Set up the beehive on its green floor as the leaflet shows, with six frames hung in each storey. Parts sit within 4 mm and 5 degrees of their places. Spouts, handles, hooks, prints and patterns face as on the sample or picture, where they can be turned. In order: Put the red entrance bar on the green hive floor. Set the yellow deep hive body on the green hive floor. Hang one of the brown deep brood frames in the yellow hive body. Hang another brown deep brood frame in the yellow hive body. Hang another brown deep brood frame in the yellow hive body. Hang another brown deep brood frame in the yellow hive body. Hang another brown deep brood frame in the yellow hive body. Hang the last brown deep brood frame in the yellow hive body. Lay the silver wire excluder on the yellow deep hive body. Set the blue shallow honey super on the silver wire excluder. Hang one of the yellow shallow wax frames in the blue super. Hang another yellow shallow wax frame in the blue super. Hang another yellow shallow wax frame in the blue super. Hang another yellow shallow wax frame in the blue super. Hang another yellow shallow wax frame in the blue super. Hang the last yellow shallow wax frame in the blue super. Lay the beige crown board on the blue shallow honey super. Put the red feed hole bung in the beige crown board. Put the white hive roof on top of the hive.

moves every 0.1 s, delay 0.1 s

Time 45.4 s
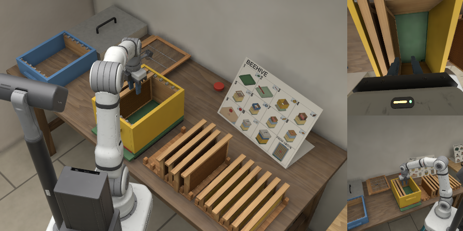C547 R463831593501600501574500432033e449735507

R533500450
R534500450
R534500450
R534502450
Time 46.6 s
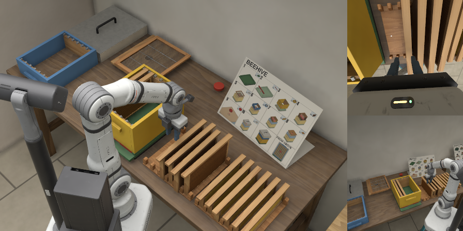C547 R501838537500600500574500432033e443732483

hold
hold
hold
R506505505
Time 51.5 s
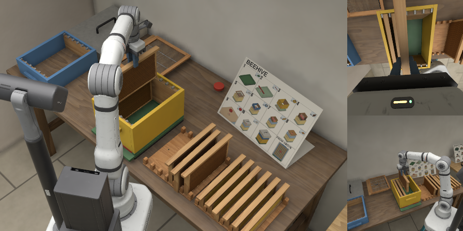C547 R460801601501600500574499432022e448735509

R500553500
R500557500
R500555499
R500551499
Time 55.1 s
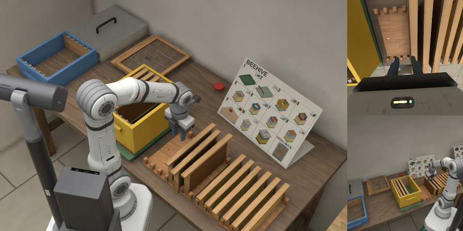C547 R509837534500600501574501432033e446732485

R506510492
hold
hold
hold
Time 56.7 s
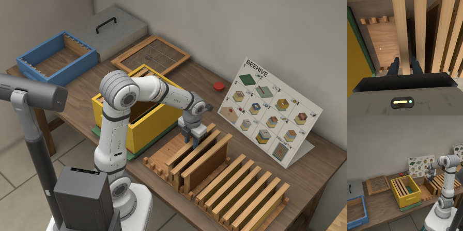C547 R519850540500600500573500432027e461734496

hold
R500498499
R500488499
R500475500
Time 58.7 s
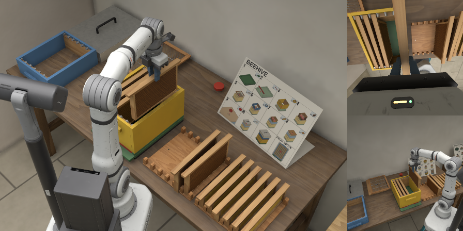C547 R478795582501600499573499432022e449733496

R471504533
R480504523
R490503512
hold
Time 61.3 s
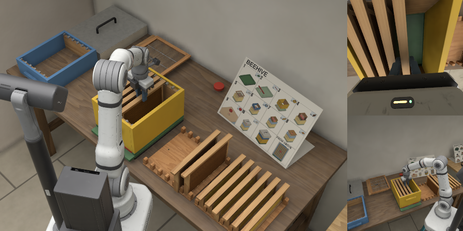C547 R467840595500600500574500433026e451737515

R502480497500500500507
R510477484
R520483470
R527489460
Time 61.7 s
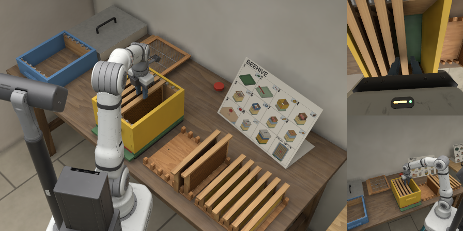C547 R469833591500600500574500433033e451735507

R529494455500499500500
R530498454
R530500454
R531502454
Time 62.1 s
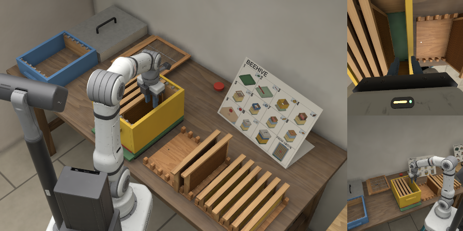C547 R481831573500600501574501433033e449733494

R531503453
R531504453499499499500
R530505454
R530506454
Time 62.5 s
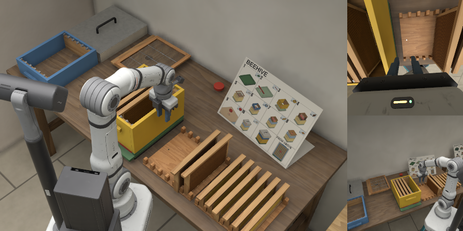C547 R494832554500600500575500434033e446732486

R531507454
R531507454
R531508454
R530507456500499499500
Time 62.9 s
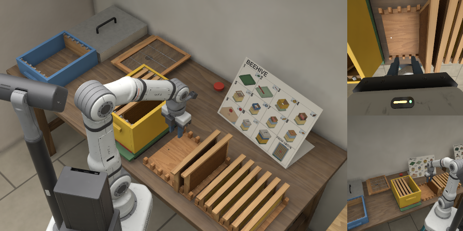C547 R506835536500600500575500434033e444732484

R527507460
R519510472
R511513484
R505510494
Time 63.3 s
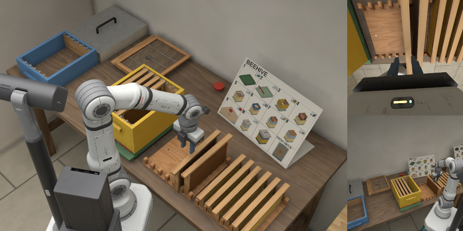C547 R515839522500600501575500434033e445732485

R502504498499500500500
R500500500
hold
R501500501
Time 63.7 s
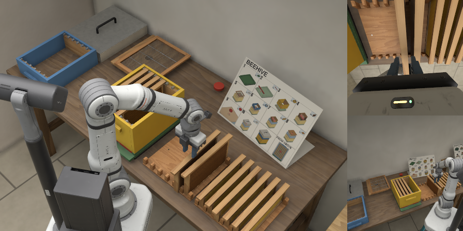C547 R516840521500600500576500434033e446732486

R505504506
R510510512
R515515518
R517517521
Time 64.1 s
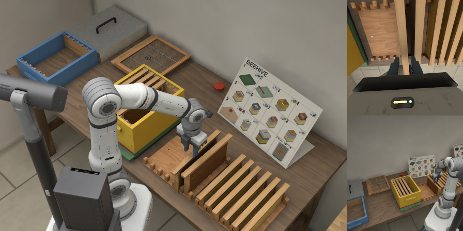C547 R519843524500600500576500435033e453733489

R513518516
R507516509
R502510503
hold
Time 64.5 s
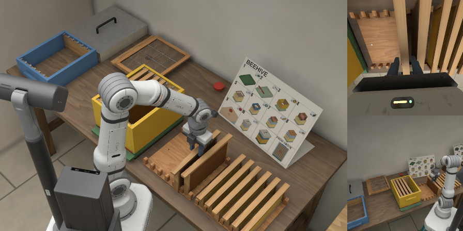C547 R523850530500600500576500435033e461734494

hold
R500499500500500500468
hold
hold
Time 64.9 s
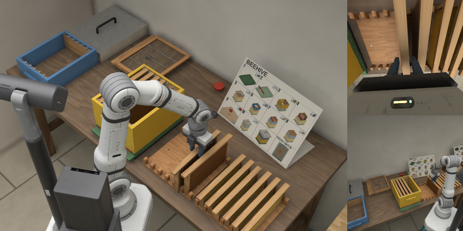C547 R523850530500600500576500434029e461734494

hold
hold
hold
R500498499
R500488499
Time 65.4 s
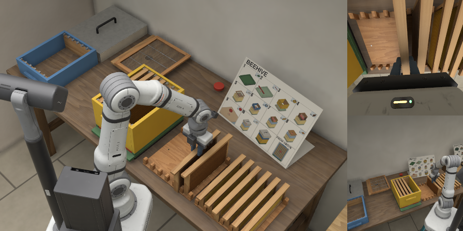C547 R523850530500600500576500435022e460734494

R500475500
R499460501
R498449503
R493444509
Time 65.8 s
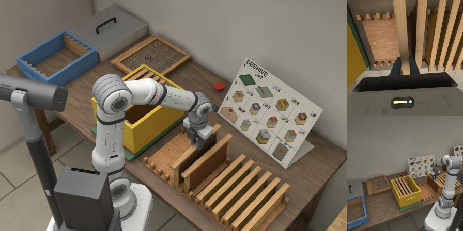C547 R523836530500600500576500434022e453733489

R486446517
R478454527
R472462534
R468469539500501500500
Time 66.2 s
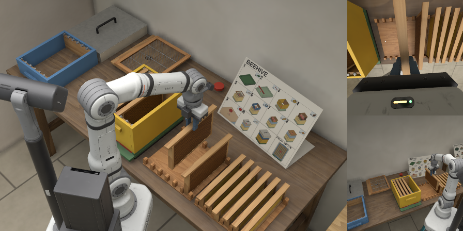C547 R515816540501600499575499434021e445732485

R466472541
R465473542
R465473542
R465475542
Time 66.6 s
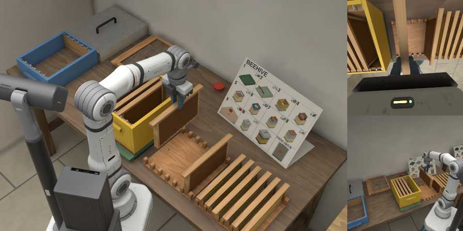C547 R500804556501600499575499434021e445732484

R465477543
R464481544501501501500
R463485545
R463492544
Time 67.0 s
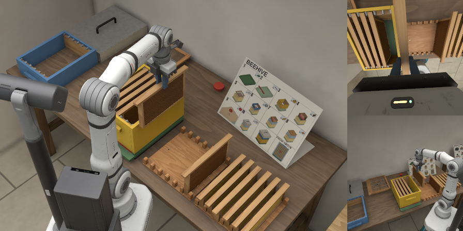C547 R486796574501600500574499433021e447732489

R465499542
R472503534
R481505524500501500500
R490503513
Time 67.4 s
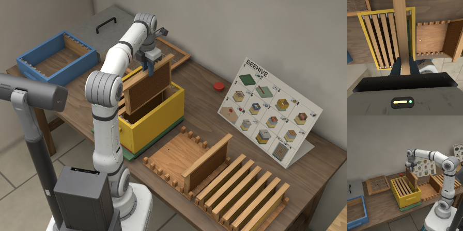C547 R474796587501600500574499432021e449733498

hold
hold
hold
R500511500
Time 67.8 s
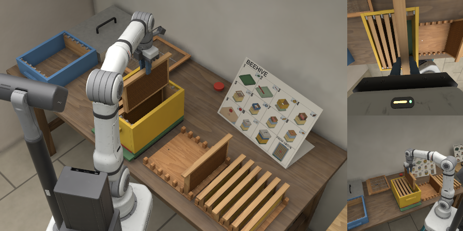C547 R473797589501600500573499432021e449733499

R500524500
R501540500
R501549500
R500555499
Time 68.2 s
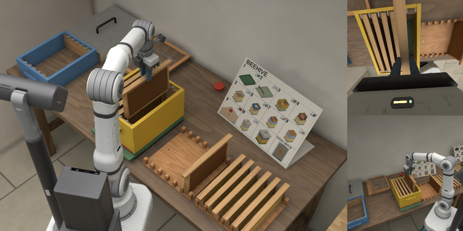C547 R473811589501600500574499432021e450734501

R500556499500499500500
R500554499
R500547500
R500535500
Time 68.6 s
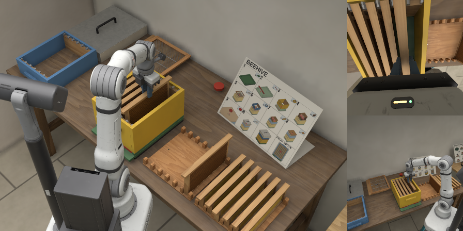C547 R473833589501600500574499433021e452735508

R500523500
R500512500
R500505499500500500510
R500501500500500500504
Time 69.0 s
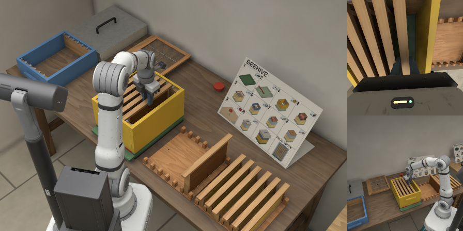C547 R473840589501600500574499433022e452736511

hold
R500500500
hold
hold
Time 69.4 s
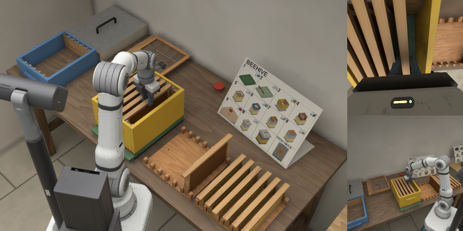C547 R473840589501600500574499433025e452736511

hold
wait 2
R500490499
R502480497500500500507
R511477485
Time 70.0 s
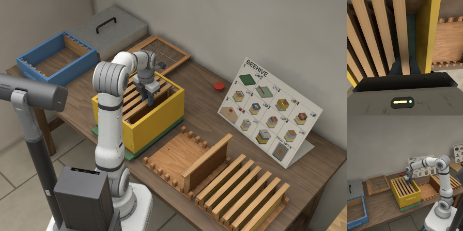C547 R473838589501600500574499433025e452735509

R521481472
R529489461
R532495457500501500500
R533499455
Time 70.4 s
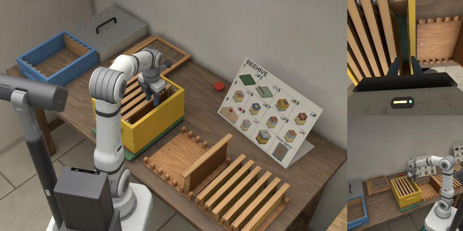C547 R482831577500600500574500433032e451733497

R533501455
R533503455
R533505456
R533505455
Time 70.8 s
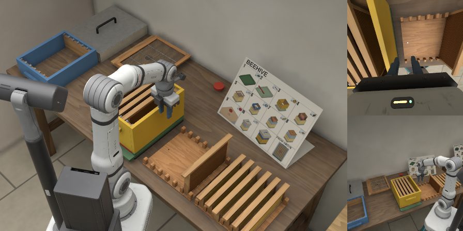C547 R496832559500600500574500432032e449732489

R533506455
R533506455
R533506455
R533506455
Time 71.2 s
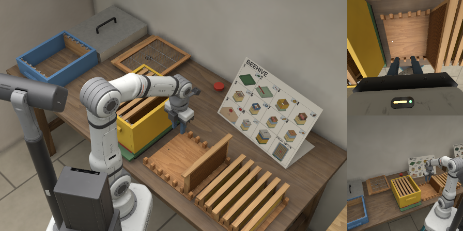C547 R509834540500600500574500432032e447732487

R533507455499501500500
R532506458
R530506462
R521510473
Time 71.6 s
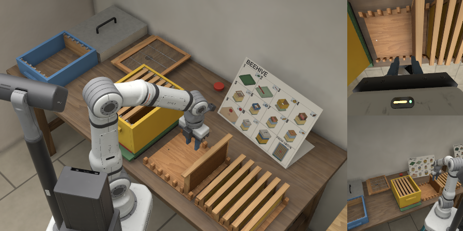C547 R522837523499600500573501432032e451732488

R512513484
R505510494
R502504498500500499500
hold
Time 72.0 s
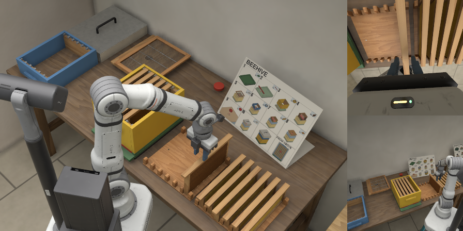C547 R527841517500600500573500432032e454733488

hold
R505503506
R511508512
R516513518
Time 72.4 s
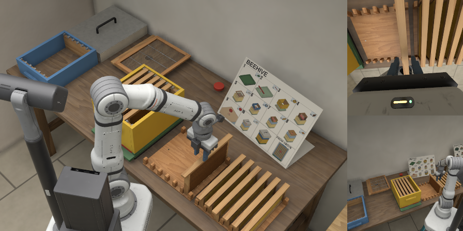C547 R528841519500600500573500432032e457733490

R518515519
R513515515500501500500
R508514508
R502509503
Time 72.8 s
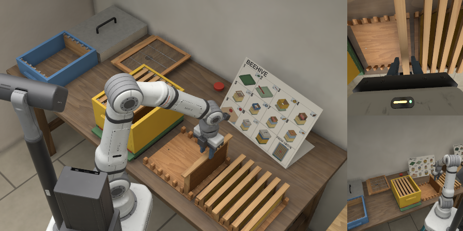C547 R534847525500600500573500431032e466735494

hold
hold
R500499500500500500468
hold
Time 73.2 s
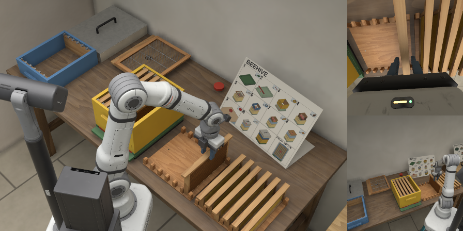C547 R534849526500600500573500431032e466735495

hold
hold
hold
hold
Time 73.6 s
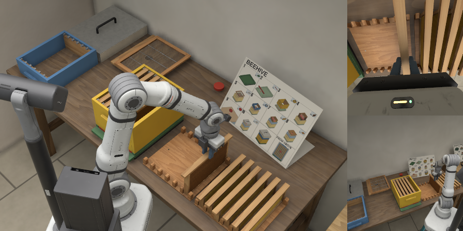C547 R534849526500600500572500431022e466735495

R500498500
R500489500
R500475500
R499459500
R498448502
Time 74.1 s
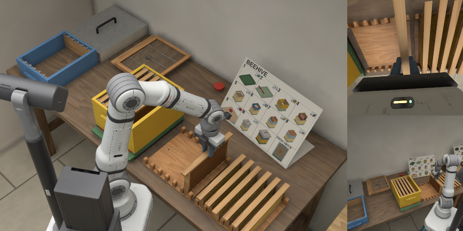C547 R534842526500600500572500431022e462734493

R491445509
R484448518
R474456527500499500500
R468465534
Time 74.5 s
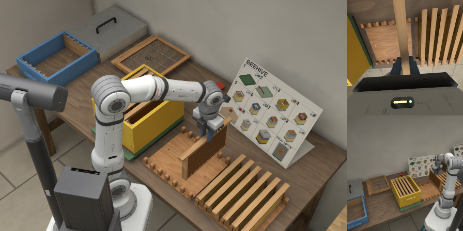C547 R529821530501600499572499431022e451732488

R464472539
R462476541
R462477541
R462477541
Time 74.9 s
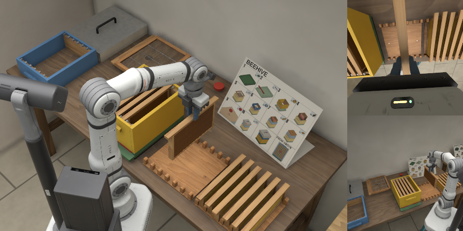C547 R514809546501600499573499432022e446732486

R462477541
R461478541
R461479542
R462480542
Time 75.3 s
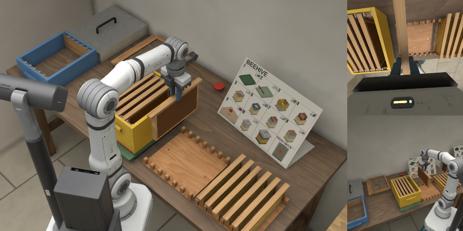C547 R499800562501600499573499432022e447732487

R462485542500499501500
R464492540
R471499532501499500500
R480503523
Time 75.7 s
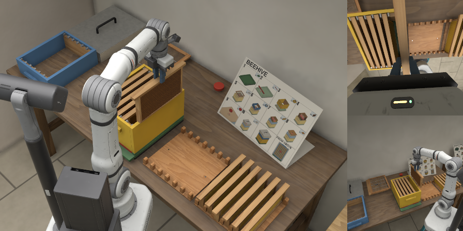C547 R484794578501600499574499432022e449733493

R489503511
hold
hold
hold
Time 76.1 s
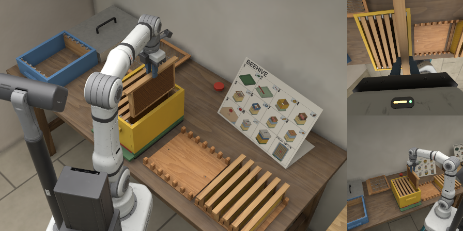C547 R480795582501600500574500433022e449733495

hold
R500510500
R500522500
R500537500
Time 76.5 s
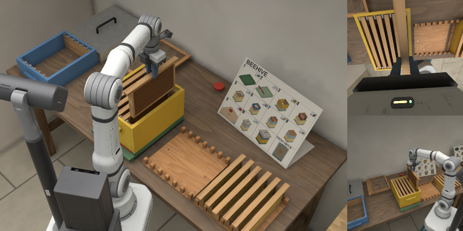C547 R480798582501600500574500433022e449733495

R501546500
R501553500499500501500
R500554500
R500551500
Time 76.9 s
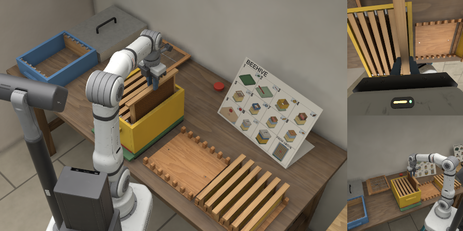C547 R480818583500600500574500433022e451733500

R500544500500501500500
R500533500
R500522500
R500511499
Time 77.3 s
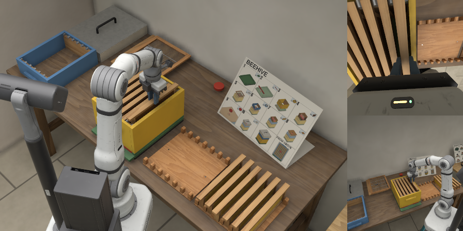C547 R480834583500600499573500432022e453734505

R500504500500500500510
R500500500500500500504
hold
hold
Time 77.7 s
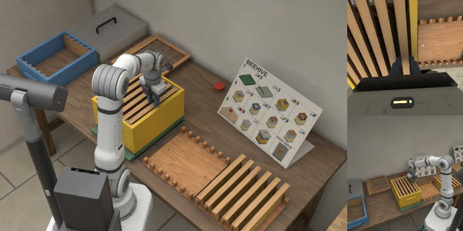C547 R480836583500600499573500432031e453735506

hold
hold
hold
hold
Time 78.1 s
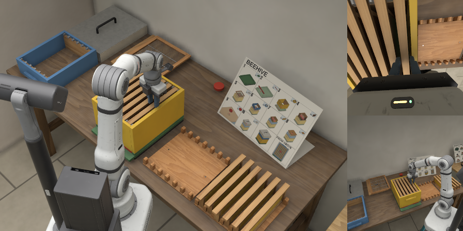C547 R480836583500600499573500432026e453735506

hold
hold
hold
hold
